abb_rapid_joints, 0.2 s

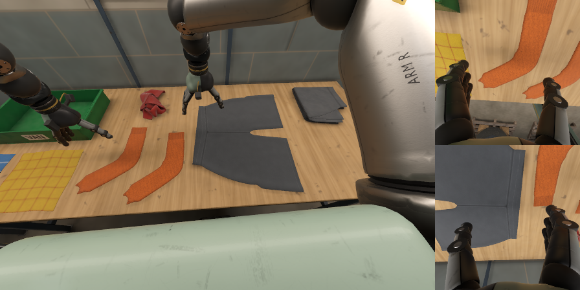R joints 119 0 -118 77 -69 35 76, 569 20 220, 0 -1 -100, 0 100 -1, 126, tips 0 -75 145, 23 74 147, 0 74 147, -23 74 147. L joints -33 130 14 102 -57 27 -143, 490 466 171, 0 -1 -100, 0 -100 1, 126, tips 0 76 145, 23 -74 147, 0 -74 147, -23 -74 147. Torso joints 708. Base. Head -5 57. Camera 119 2 621, 54 -5 -84, -9 -100 1
T_ROB_R: MoveAbsJ [119.4,0.1,-118.3,76.7,-69.4,34.9,75.5], vmax, fine, tool0;
T_ROB_R: g_MoveTo 126.1;
T_ROB_R: Set_thumb [0.0,-75.3,145.1];
T_ROB_R: Set_index [23.0,73.6,146.7];
T_ROB_R: Set_middle [0.0,73.6,146.7];
T_ROB_R: Set_ring [-23.0,73.6,146.7];
T_ROB_L: MoveAbsJ [-33.4,130.2,13.9,101.8,-57.2,26.7,-143.2], vmax, fine, tool0;
T_ROB_L: g_MoveTo 126.1;
T_ROB_L: Set_thumb [0.0,75.7,144.9];
T_ROB_L: Set_index [23.0,-74.1,146.5];
T_ROB_L: Set_middle [0.0,-74.1,146.5];
T_ROB_L: Set_ring [-23.0,-74.1,146.5];
Set_torso [707.6];
Set_base [0.0,0.0,0.0];
Set_head [-5.0,57.0];

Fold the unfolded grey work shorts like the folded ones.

T_ROB_R: MoveAbsJ [119.2,0.4,-118.6,76.4,-69.2,35.0,75.1], vmax, fine, tool0;
T_ROB_L: MoveAbsJ [-34.0,130.8,14.4,101.6,-57.1,26.8,-142.8], vmax, fine, tool0;
Set_base [23.8,-26.4,0.0];
Set_head [-4.9,56.9];
